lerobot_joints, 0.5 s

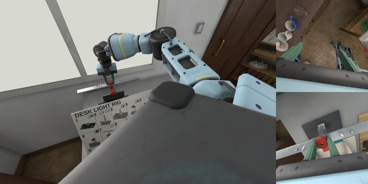R joints 115 40 -118 71 -74 77 61, 563 -335 1042, 1 -1 -100, -56 -83 0, 32. L joints 7 116 12 105 117 -92 18, 347 479 1214, 0 0 -100, 0 -100 0, 110. Torso joints 509. Base. Head -49 43. Camera 78 -62 1439, 48 -55 -68, -75 -66 0
{"right_j1.pos": 114.7, "right_j2.pos": 39.6, "right_j3.pos": -117.6, "right_j4.pos": 71.2, "right_j5.pos": -73.6, "right_j6.pos": 76.9, "right_j7.pos": 60.7, "right_grip.pos": 29, "left_j1.pos": 7.3, "left_j2.pos": 115.8, "left_j3.pos": 11.7, "left_j4.pos": 104.7, "left_j5.pos": 117.1, "left_j6.pos": -91.6, "left_j7.pos": 18.4, "left_grip.pos": 100, "t1.pos": 509.0, "forward.pos": 0.0, "left.pos": 0.0, "turn_left.pos": 0.0, "pan.pos": -48.7, "tilt.pos": 43.1}

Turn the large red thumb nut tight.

{"right_j1.pos": 116.7, "right_j2.pos": 38.4, "right_j3.pos": -122.3, "right_j4.pos": 70.6, "right_j5.pos": -69.8, "right_j6.pos": 75.1, "right_j7.pos": 121.5, "right_grip.pos": 20, "left_j1.pos": 7.1, "left_j2.pos": 115.8, "left_j3.pos": 11.8, "left_j4.pos": 104.7, "left_j5.pos": 117.1, "left_j6.pos": -91.5, "left_j7.pos": 18.4, "left_grip.pos": 100, "t1.pos": 509.4, "forward.pos": -0.1, "left.pos": 0.0, "turn_left.pos": 0.0, "pan.pos": -48.7, "tilt.pos": 43.0}
